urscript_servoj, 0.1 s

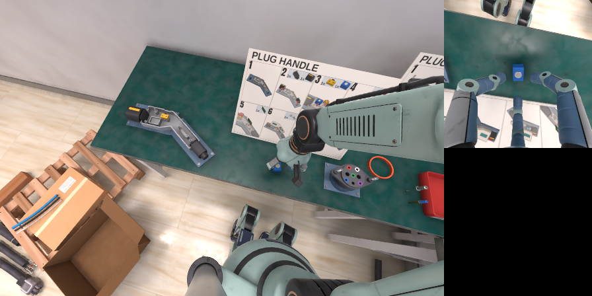R joints -24 7 136 -9 27 -50, 273 132 68, 0 0 -100, 14 99 0, 49, tips 0 -32 147, 28 16 146, -28 16 147. Torso joints 189. Base. Camera 27 235 642, 32 16 -93, 45 -90 0
servoj([-0.4209, 0.1293, 2.3717, -0.1644, 0.4735, -0.8688])
rq_move(168)
set_thumb([0.000, -0.032, 0.147])
set_index([0.028, 0.016, 0.146])
set_middle([-0.028, 0.016, 0.147])
set_torso([0.189])
set_base([0.000, 0.000, 0.0000])

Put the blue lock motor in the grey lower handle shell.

servoj([-0.4185, 0.1654, 2.3707, -0.1755, 0.4389, -0.8579])
set_middle([-0.028, 0.016, 0.146])
